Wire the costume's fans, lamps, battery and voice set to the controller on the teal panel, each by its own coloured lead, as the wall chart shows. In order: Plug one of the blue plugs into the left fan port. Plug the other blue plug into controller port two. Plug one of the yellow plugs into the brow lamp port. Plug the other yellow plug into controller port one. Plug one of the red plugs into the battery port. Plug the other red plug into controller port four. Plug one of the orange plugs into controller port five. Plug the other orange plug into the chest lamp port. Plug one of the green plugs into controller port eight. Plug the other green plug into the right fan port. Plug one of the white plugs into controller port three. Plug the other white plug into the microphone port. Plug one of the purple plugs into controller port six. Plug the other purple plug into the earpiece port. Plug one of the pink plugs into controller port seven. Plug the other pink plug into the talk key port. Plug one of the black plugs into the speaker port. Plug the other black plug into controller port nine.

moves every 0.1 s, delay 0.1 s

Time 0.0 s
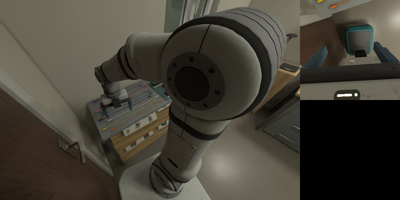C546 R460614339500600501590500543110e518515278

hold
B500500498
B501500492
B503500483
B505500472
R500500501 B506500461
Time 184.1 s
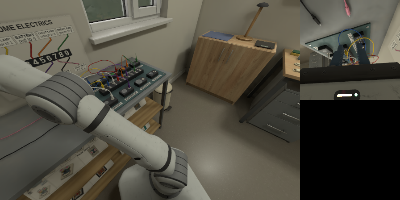C546 R383581342542577548434490574030e446549292

R487546496506491485500
R494534498504494490500
R497522500502497494500
R500509500
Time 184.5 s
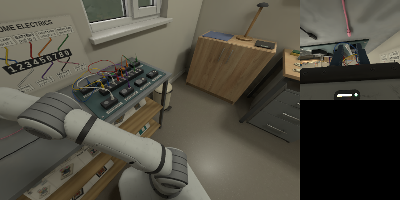C546 R378598341550564558425499566030e440557290

hold
hold
hold
R504504505
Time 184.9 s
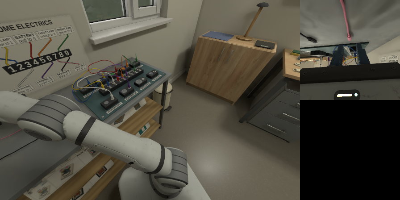C546 R378600340550563559425499566030e439557290

R509508510
R512512513
R512514513500501500500
R508514509
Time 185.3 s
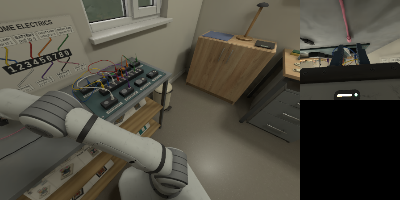C546 R381603345550563559425499566030e442554292

R504512504
R501508500
R500504500
R500502500
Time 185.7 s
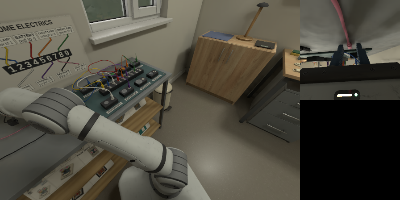C546 R383608346551563558425499566030e442554293

hold
hold
R500501500499500500470
hold
hold
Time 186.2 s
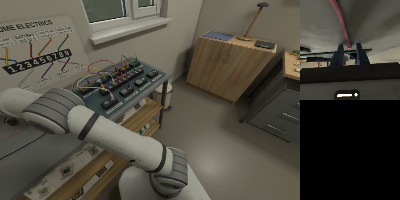C546 R383608346551564558425500566021e442554293

hold
hold
hold
R501498500
R501494500500500501500
